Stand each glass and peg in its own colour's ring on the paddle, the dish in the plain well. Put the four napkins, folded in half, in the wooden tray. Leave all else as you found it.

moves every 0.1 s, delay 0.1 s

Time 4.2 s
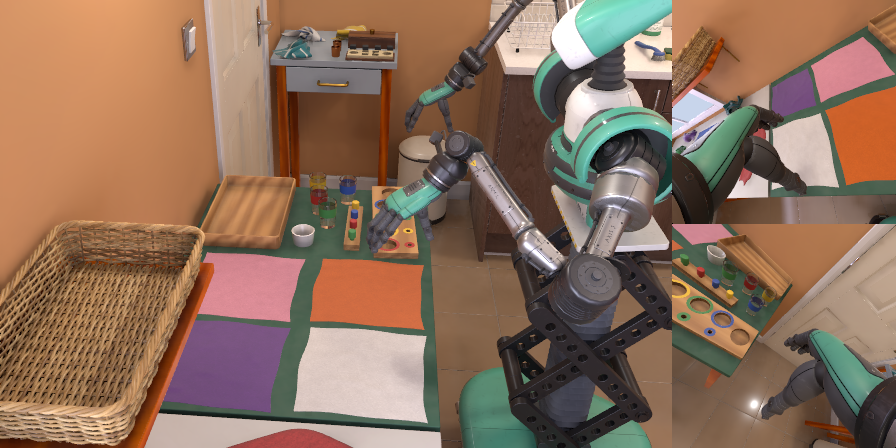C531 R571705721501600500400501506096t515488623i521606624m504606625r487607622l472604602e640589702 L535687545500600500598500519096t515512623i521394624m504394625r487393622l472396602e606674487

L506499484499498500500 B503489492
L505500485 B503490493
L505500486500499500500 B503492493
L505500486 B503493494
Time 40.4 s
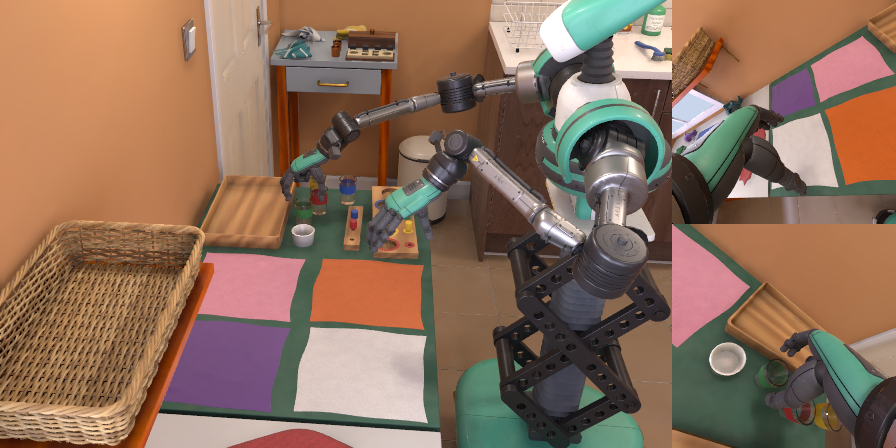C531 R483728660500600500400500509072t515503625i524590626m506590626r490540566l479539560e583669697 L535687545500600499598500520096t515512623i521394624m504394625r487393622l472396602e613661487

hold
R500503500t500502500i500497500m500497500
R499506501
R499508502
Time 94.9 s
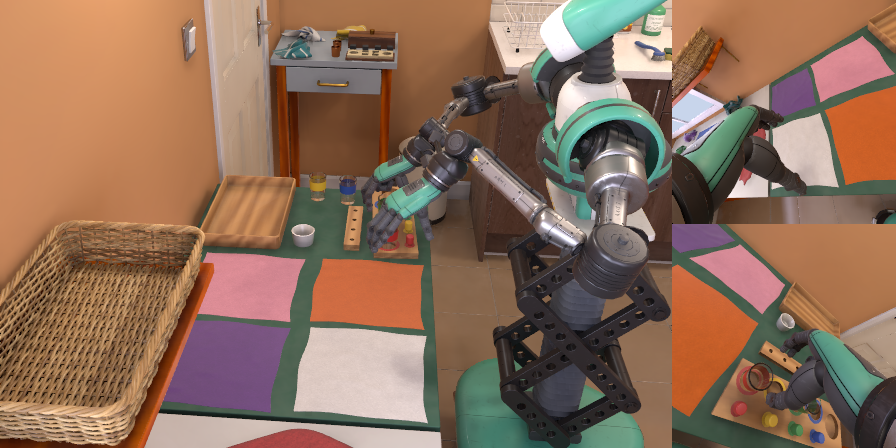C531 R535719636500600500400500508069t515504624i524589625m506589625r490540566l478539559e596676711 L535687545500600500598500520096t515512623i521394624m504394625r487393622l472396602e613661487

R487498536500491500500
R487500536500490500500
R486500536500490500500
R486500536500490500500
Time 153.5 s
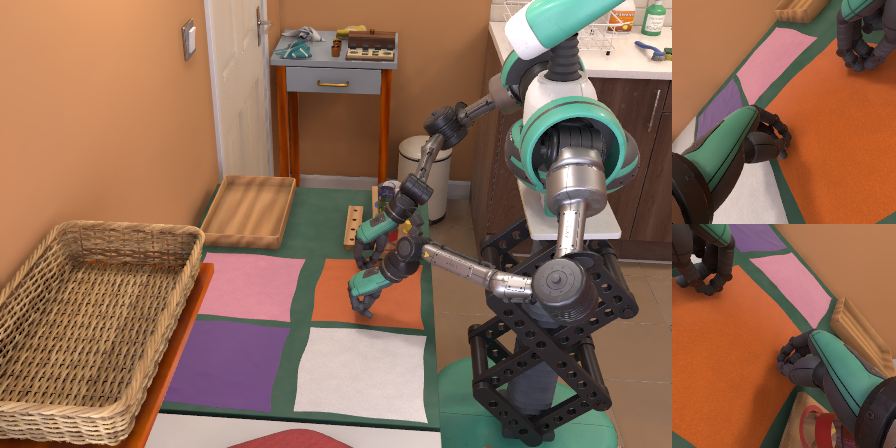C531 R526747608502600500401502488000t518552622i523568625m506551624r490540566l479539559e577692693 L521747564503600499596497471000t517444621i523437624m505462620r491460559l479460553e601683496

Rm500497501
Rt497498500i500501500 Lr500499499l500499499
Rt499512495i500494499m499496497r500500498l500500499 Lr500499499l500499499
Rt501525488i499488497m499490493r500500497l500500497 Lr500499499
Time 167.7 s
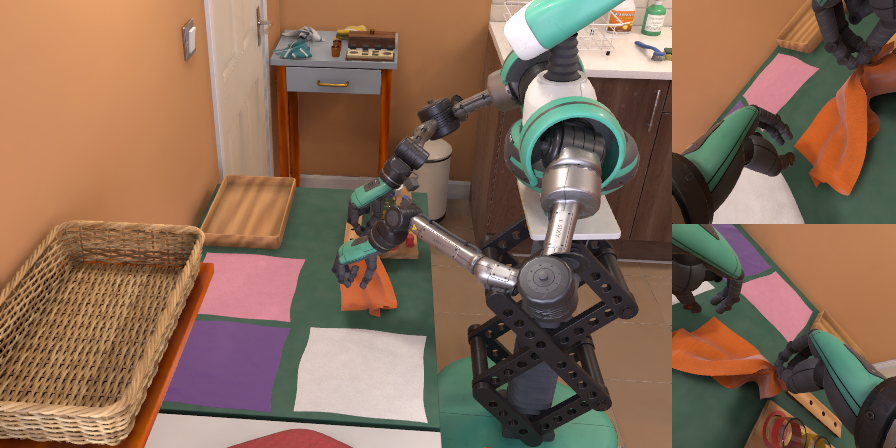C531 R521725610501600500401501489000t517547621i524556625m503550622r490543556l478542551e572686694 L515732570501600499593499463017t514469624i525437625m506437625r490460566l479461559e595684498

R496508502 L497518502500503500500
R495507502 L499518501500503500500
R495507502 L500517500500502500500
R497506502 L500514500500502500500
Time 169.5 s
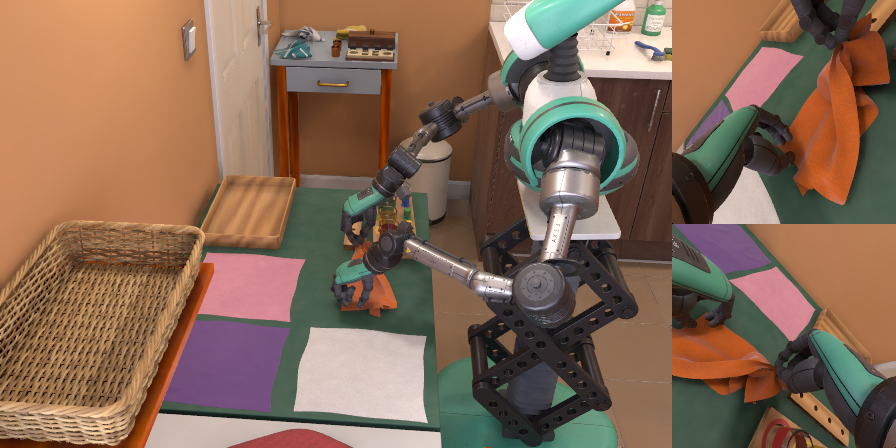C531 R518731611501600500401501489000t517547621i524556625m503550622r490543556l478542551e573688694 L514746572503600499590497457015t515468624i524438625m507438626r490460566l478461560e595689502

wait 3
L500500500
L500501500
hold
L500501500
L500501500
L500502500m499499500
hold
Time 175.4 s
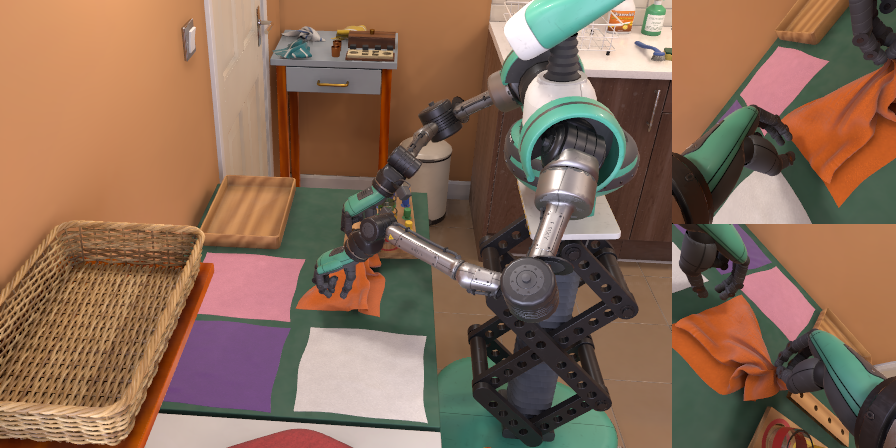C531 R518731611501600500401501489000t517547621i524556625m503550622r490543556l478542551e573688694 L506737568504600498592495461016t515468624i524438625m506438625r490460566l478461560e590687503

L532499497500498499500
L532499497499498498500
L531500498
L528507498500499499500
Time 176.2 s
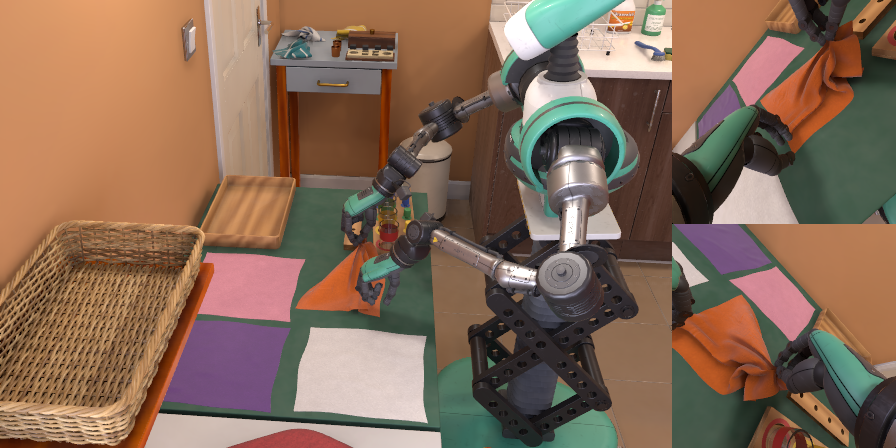C531 R518731611501600500401501489000t517547621i524556625m503550622r490543556l478542551e573688694 L529741566506600498594493466016t515469624i524438625m506438625r490460566l478461560e602678493

L500511500499499499500
L500506500
L500502500500500500500
hold
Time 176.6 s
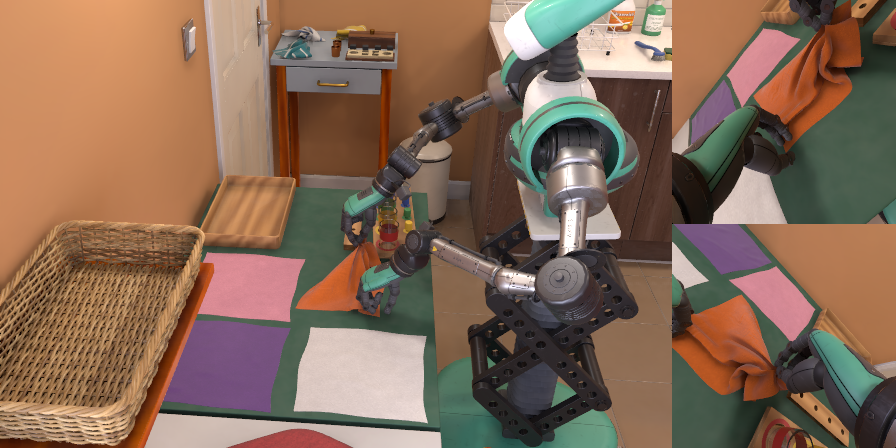C531 R518731611501600500401501489000t517547621i524556625m503550622r490543556l478542551e573688694 L529746566507600497594492467016t515469624i524438625m506438625r490460566l478461560e603681495

hold
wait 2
L501501500
hold
L500501500
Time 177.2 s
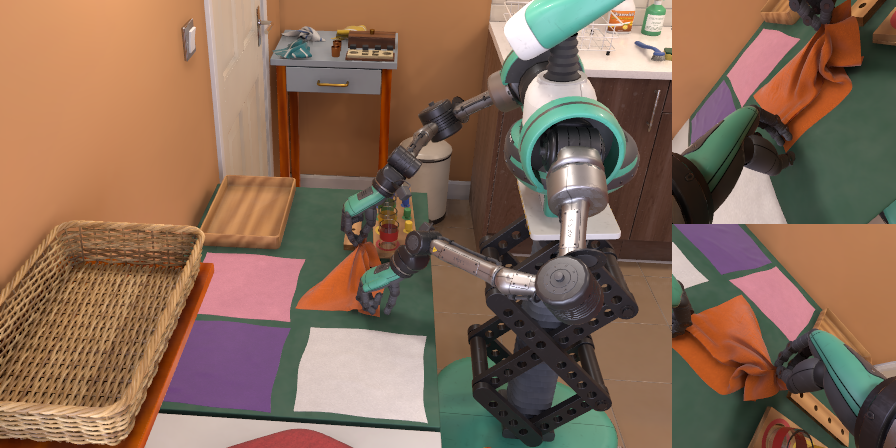C531 R518731611501600500401501489000t517547621i524556625m503550622r490543556l478542551e573688694 L529747566507600497594492466016t515468624i524438625m506438625r490460566l478461560e603681495

L500501500
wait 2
L502501500
L504501499i499500501
L507501499
L511501499
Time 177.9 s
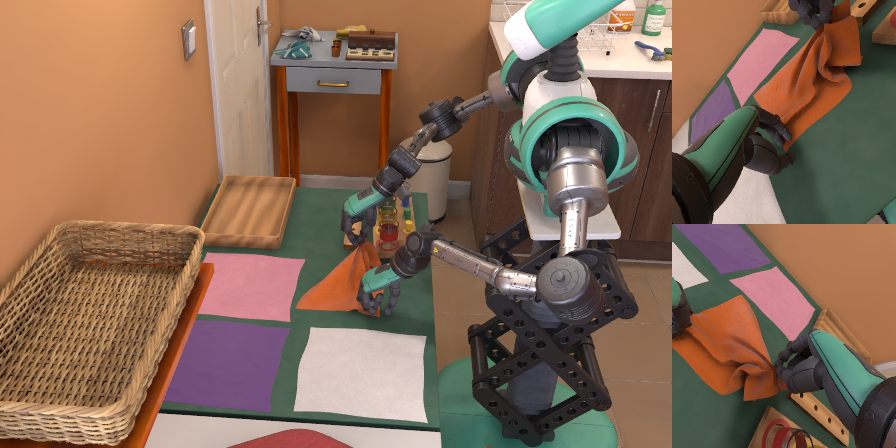C531 R518731611501600500401501489000t517547621i524556625m503550622r490543556l478542551e573688694 L529747566507600497594493466016t515469624i524436625m506438625r490460566l478461560e603681494

L514501498i500503499
L515501498i500504499
L515501498i500504499
L514500498i500503499
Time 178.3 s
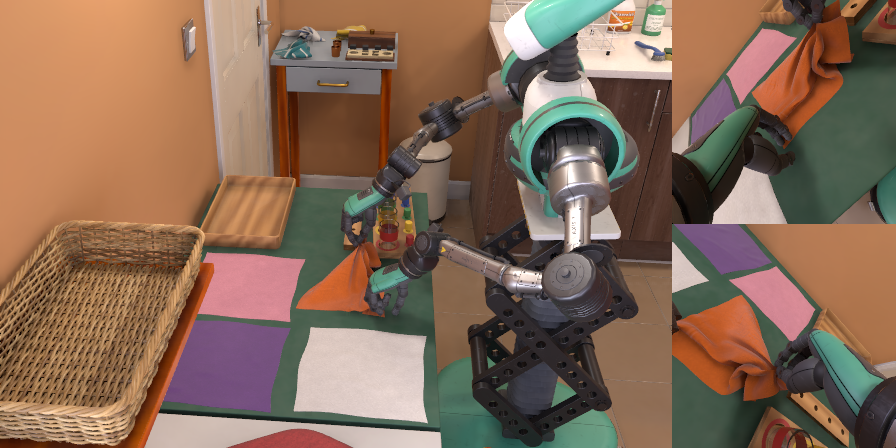C531 R518731611501600500401501489000t517547621i524556625m503550622r490543556l478542551e573688694 L534747565507600497594493466016t515468624i523437626m506438625r490460566l478461560e605677492

L513500499
L509500499
L506499499i500499500
L503500499
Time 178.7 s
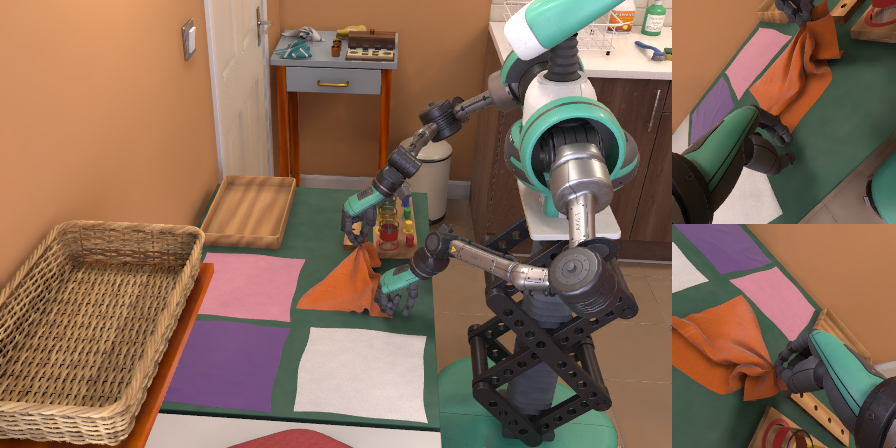C531 R518731611501600500401501489000t517547621i524556625m503550622r490543556l478542551e573688694 L539747564507600497594493466015t515468624i523439625m506438625r490460566l478461560e607673490

hold
hold
hold
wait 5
L500497500
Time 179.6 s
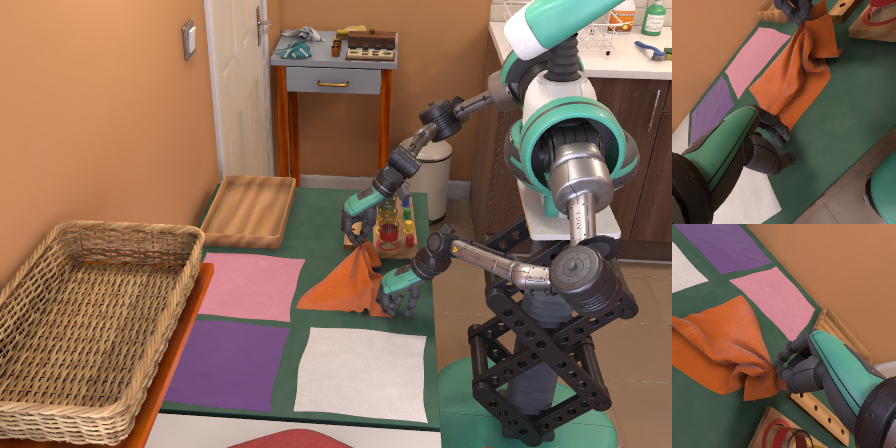C531 R518731611501600500401501489000t517547621i524556625m503550622r490543556l478542551e573688694 L540747564507600497594492466015t515468624i523438625m506438625r490460566l478461560e607673490

L499494501
L495494502
L491497504
L488499504
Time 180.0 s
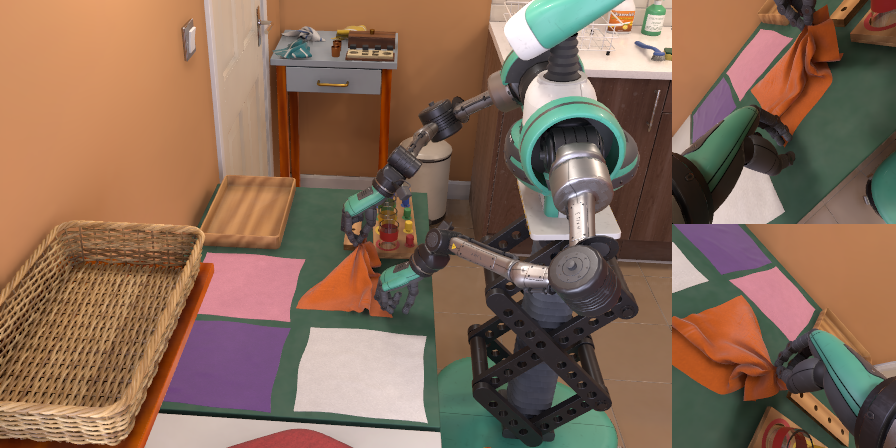C531 R518731611501600500401501489000t517547621i524556625m503550622r490543556l478542551e573688694 L538745565507600497594492466015t515468624i523438625m506438625r490460566l478461560e606673490

L488501504
L492503503
L497505502
hold
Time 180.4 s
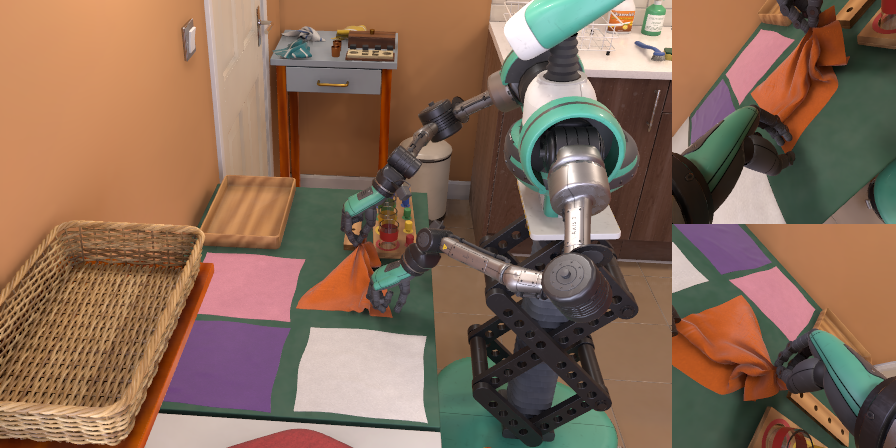C531 R518731611501600500401501489000t517547621i524556625m503550622r490543556l478542551e573688694 L534746566507600497594492466015t515468624i523438625m506438625r490460566l478461560e605678493

L500501500
L500500500
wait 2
L500501500
L500502500
L501502500
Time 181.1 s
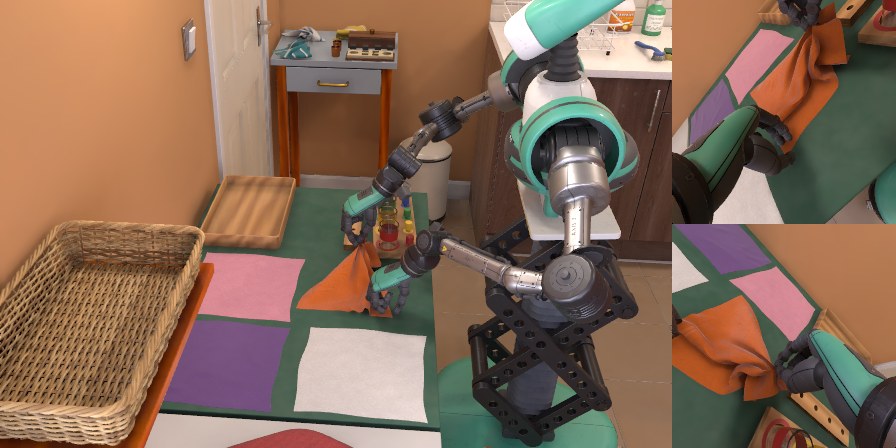C531 R518731611501600500401501489000t517547621i524556625m503550622r490543556l478542551e573688694 L534747566507600497594492466015t515468624i523438625m506438625r490460566l478461560e605679493

L501502500i500499501
L501503500
hold
Li501498501
Li501497501
hold
Li501496501
hold
L503502499
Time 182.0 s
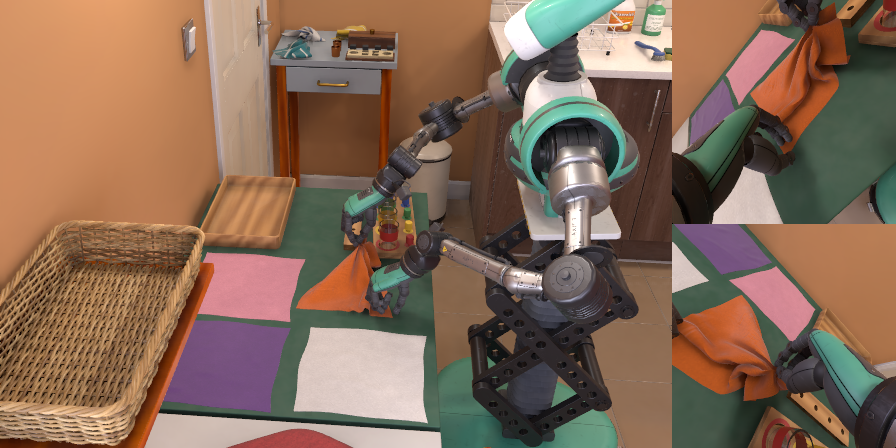C531 R518731611501600500401501489000t517547621i524556625m503550622r490543556l478542551e573688694 L534747566506600497594493466015t515468624i523439625m506438625r490460566l478461560e605679493

L506502499i501496501
L509502499i501496501
L512502499
L513503499i501500500
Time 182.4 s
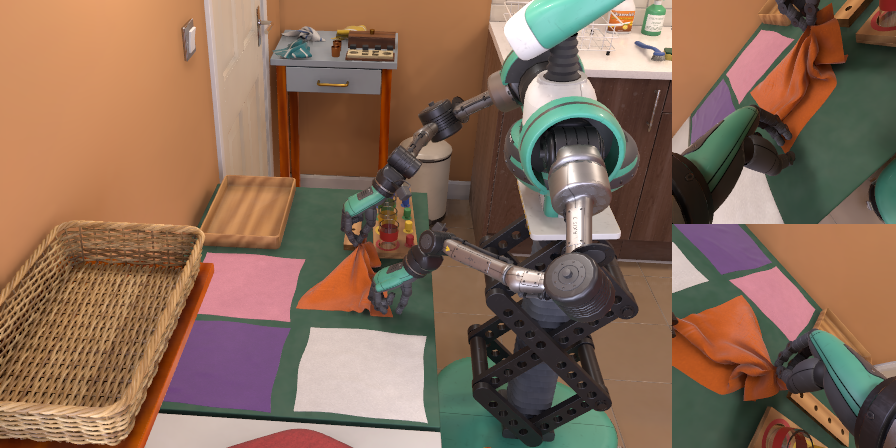C531 R518731611501600500401501489000t517547621i524556625m503550622r490543556l478542551e573688694 L536746566506600497594493466017t515468624i524434626m506438625r490460566l478461560e606678492

L514503499
L514502498i500506499
L513502498i499507499
L511502498i499508498
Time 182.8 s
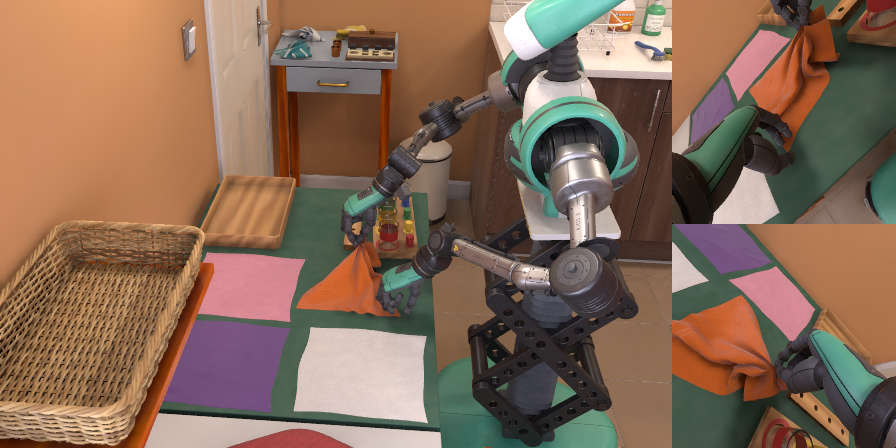C531 R518731612501600500401501489000t517547621i524556625m503550622r490543556l478542551e573688694 L541746566506600498594493466018t515468624i525433626m506438625r490460566l478461560e607674490

L508502498i499506498
L505501499i499505499
hold
hold
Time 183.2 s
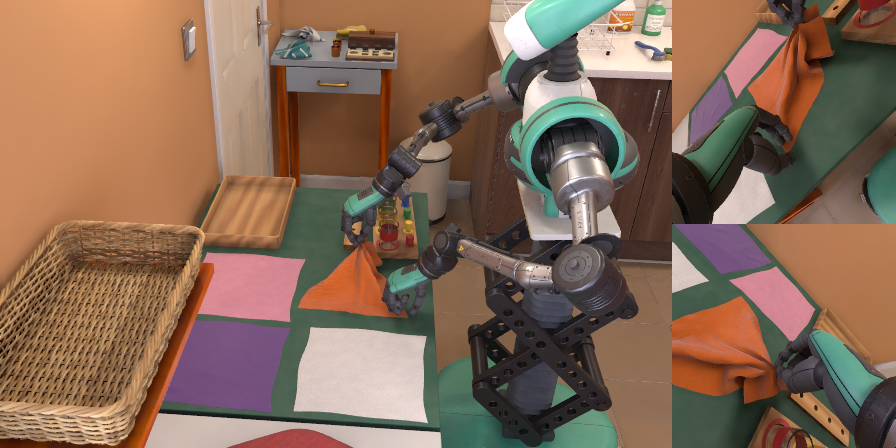C531 R518731611501600500401501489000t517547621i524556625m503550622r490543556l478542551e573688694 L543747565507600497594493466015t515469624i524439625m506438625r490460566l478461560e608672489

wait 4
Li499500500
hold
L500499500t500503500i500497500m500497501
L500497500t500509500i500489500m500491501
L500495499t500514500i501482499m500486500
L500491500t500517500i500482500m500484500
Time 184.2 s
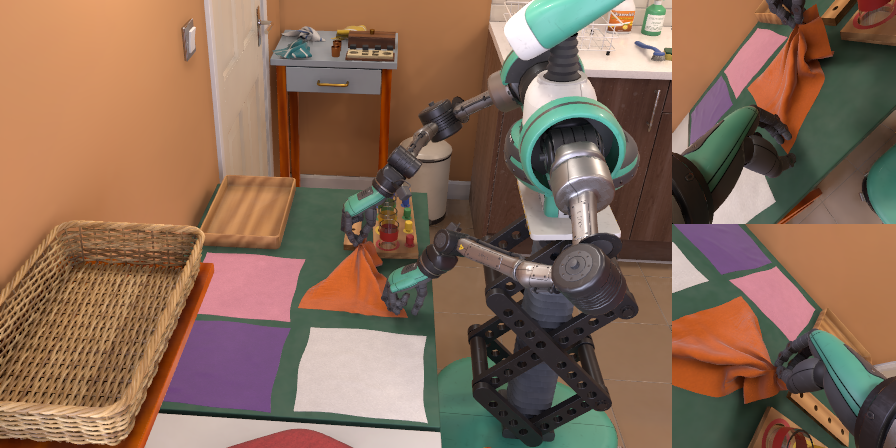C531 R518731611501600500401501489000t517547621i524556625m503550622r490543556l478542551e573688694 L543746565507600497594492466026t515474624i523433625m506432626r490460566l478461560e608671489

L500488500500499501500t500518500i500483500m500483500
L498485501t500512500
L496483501i500495500
L490484502501499501500
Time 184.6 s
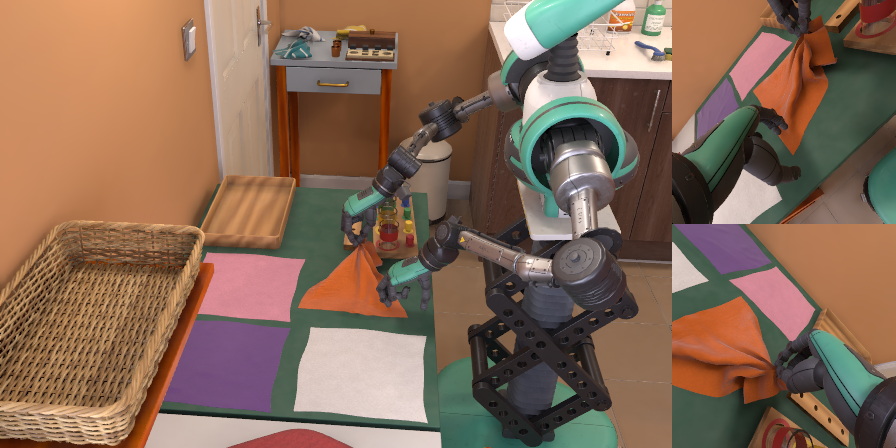C531 R518731611501600500401501489000t517547621i524556625m503550622r490543556l478542551e573688694 L543741565506600497594493467064t515492624i523413625m506413626r490460566l478461560e607668488

L484488503
L480494504
L478497505501499501500
L478499505
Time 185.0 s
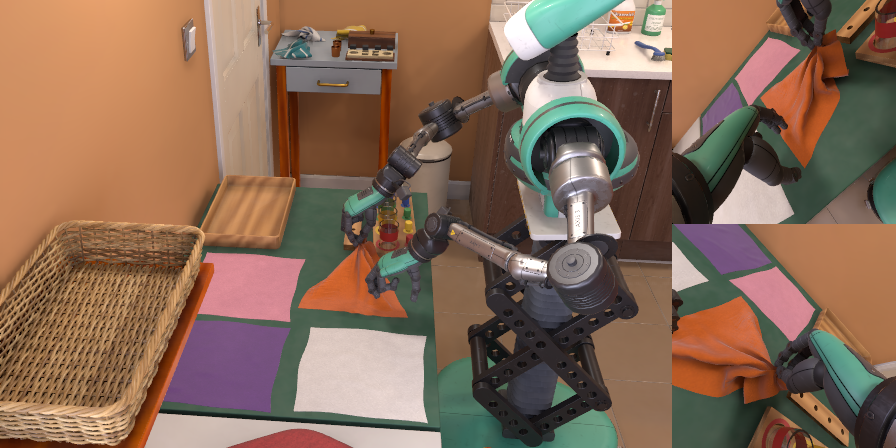C531 R518731611501600500401501489000t517547621i524556625m503550622r490543556l478542551e573688694 L536737567506600498595494468065t515493624i523413625m506413626r490460566l478461560e605671490

L478499505500499501500
L478499505500499501500
L478499505500499502500
L477499505
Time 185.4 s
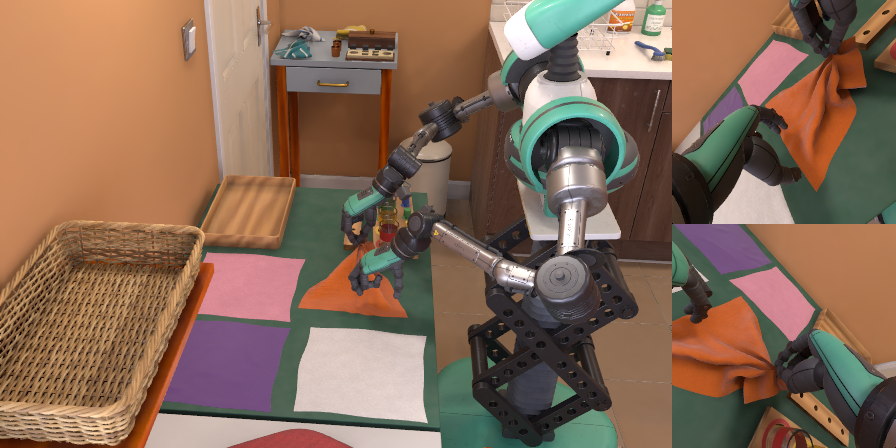C531 R518731611501600500401501489000t517547621i524556625m503550622r490543556l478542551e573688694 L527736569504600499595496469065t515493624i523413625m506413626r490460566l478461560e602680494

L478500505
L479502504501499501500
L481506504501499502500
L487512503
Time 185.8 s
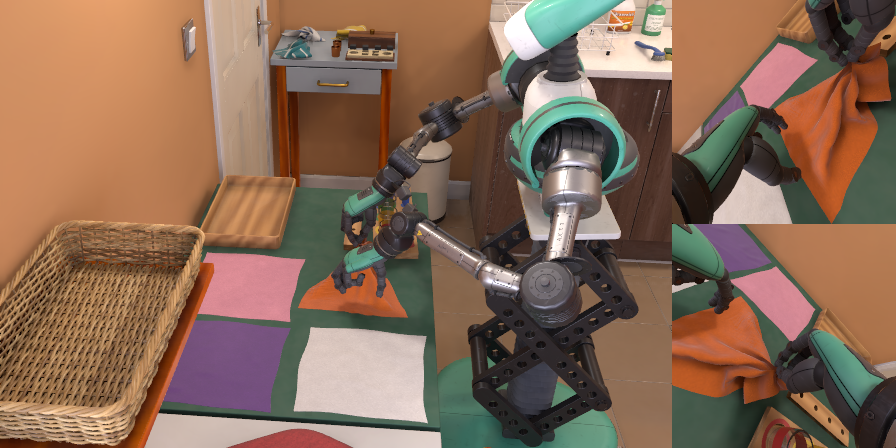C531 R518731611501600500401501489000t517547621i524556625m503550622r490543556l478542551e573688694 L517737570503600499595497470065t515493624i523413625m506413626r490460566l478461560e597687500

L493516501500499501500
L498516500500499501500
L500514500
L501510501
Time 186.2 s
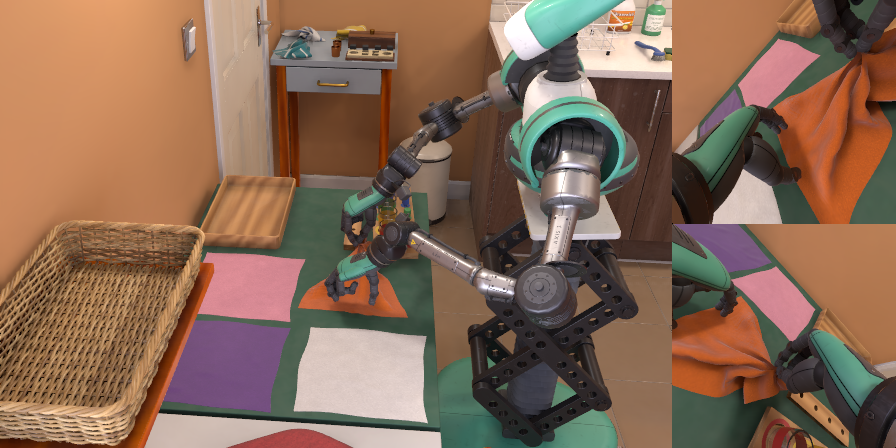C531 R518731611501600500401501489000t517547621i524556625m503550622r490543556l478542551e573688694 L514743571501600499596498471065t515493624i523413625m506413626r490460566l478461560e596690503

L500507500500500501500
hold
L500501500
hold
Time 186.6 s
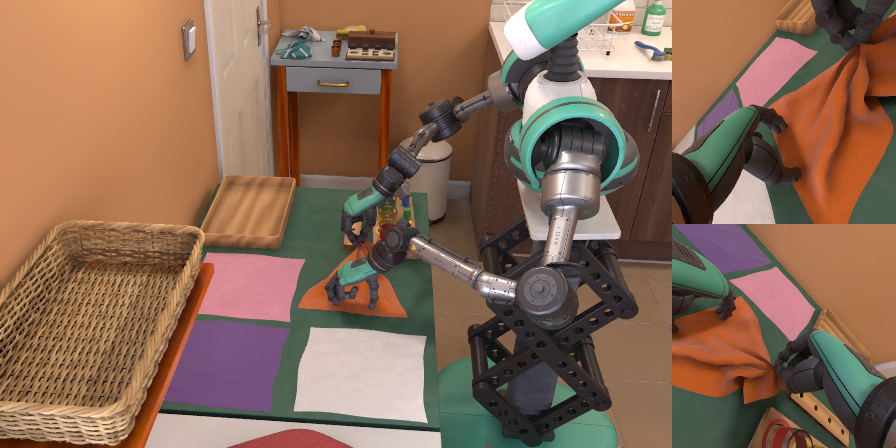C531 R518731611501600500401501489000t517547621i524556625m503550622r490543556l478542551e573688694 L514746571501600500596499471065t515493624i523413625m506413626r490460566l478461560e597692503

hold
L500500500
L500502500
L500503500
L500504500
L501504500
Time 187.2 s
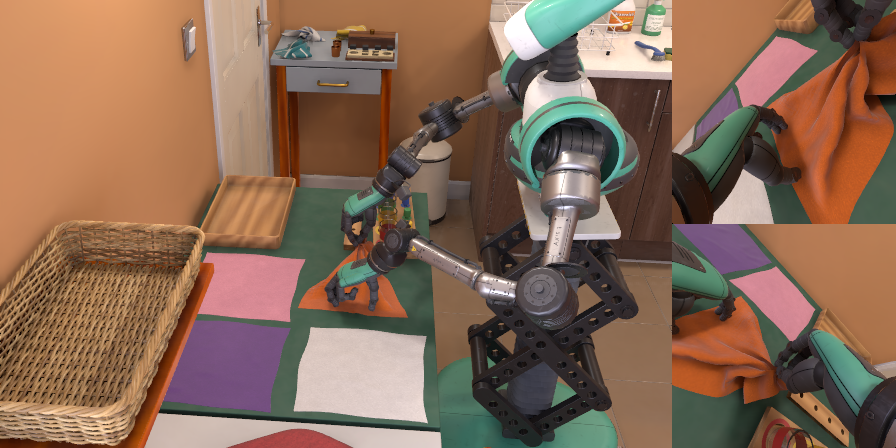C531 R518731611501600500401501489000t517547621i524556625m503550622r490543556l478542551e573688694 L514747571500600500596499471065t515493624i523413625m506413625r490460566l478461560e597692504

L501504500
L501504499m501499500
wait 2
L501504500
Lt500501500
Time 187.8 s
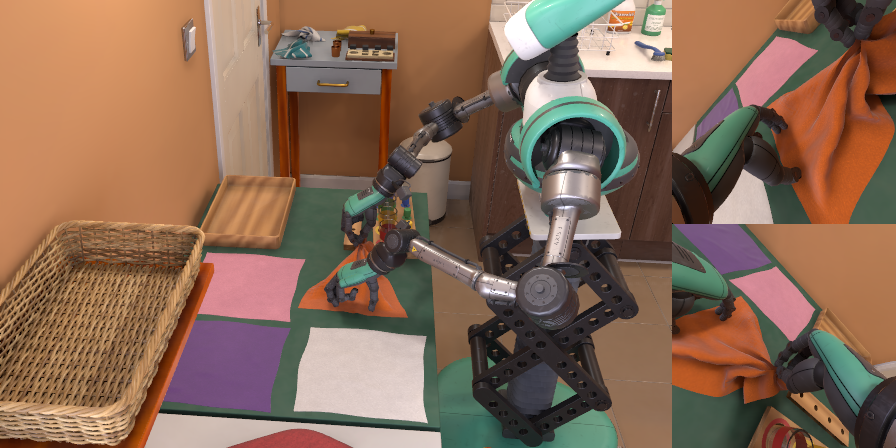C531 R518731611501600500401501489000t517547621i524556625m503550622r490543556l478542551e573688694 L514747571500600500596500471065t515493624i523413625m506413625r490460566l478461560e597692504

hold
hold
Lm500499501
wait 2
Lt500494500i500506500m500505500
Lt500488500i500512500m500511500
Lt500492500i500504500m500504500l500500499
Lt501478498i500508500m500511499r500499498l500500498
Lt503465492i499513498m500517496r500500497l501500497
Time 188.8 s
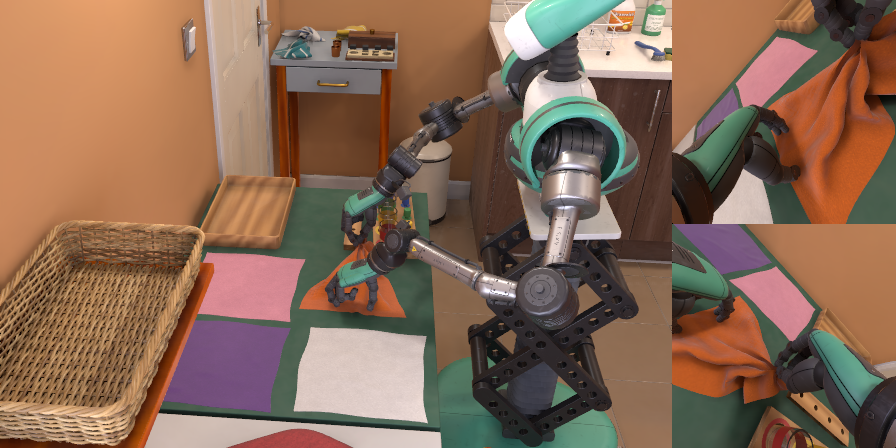C531 R518731612501600500401501489000t517547621i524556625m503550622r490543556l478542551e573688694 L514747571500600500596500471056t514490624i523421625m506416625r490460566l478461560e597692504

Lt503462491i499516498m500519496r500500497
Lt503473491i499519496m499516496r500500497l501499498
Lt501493499i499514498m500509500r500500497l501500498
Lt499506504i500507499m500503501r500500497l500500498
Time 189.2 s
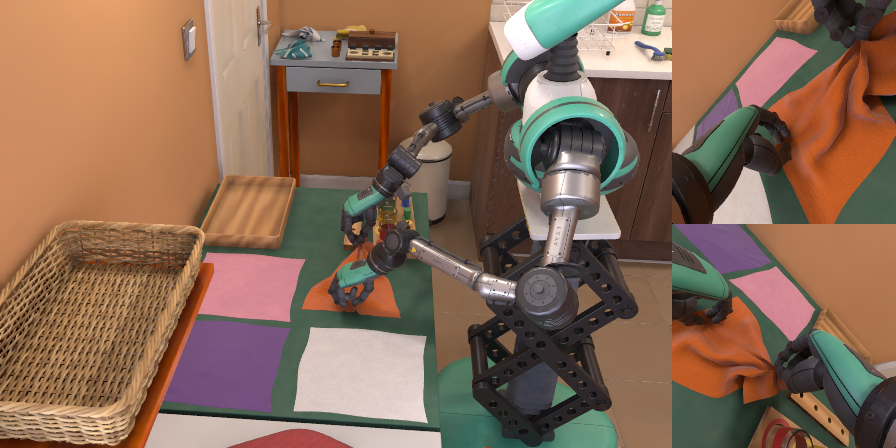C531 R518731612501600500401501489000t517547621i524556625m503550622r490543556l478542551e573688694 L514747571500600500596500471004t517453616i523432624m506436621r490460563l479460557e597692504

L501503499t498511506i500501501m500499503r500500497l500500498
Lt498510505i500501501m500499502l500500498
L502504500t499507503m500499502r500499497l500499498
Lt500505502r500499498
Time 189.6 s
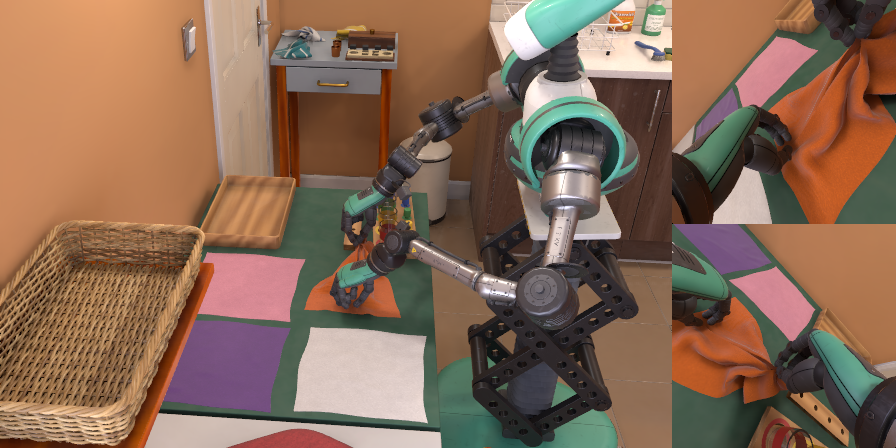C531 R518731612501600500401501489000t517547621i524556625m503550622r490543556l478542551e573688694 L514747571500600500596500471007t516460621i523438624m506438623r490460559l479460554e597692504

L502505499t500504501i501500501r499498500
Lt500504501r500499502l500500501
Lt500505502i501499501r500500503l500501502
Lm500499501r500501503l501501503
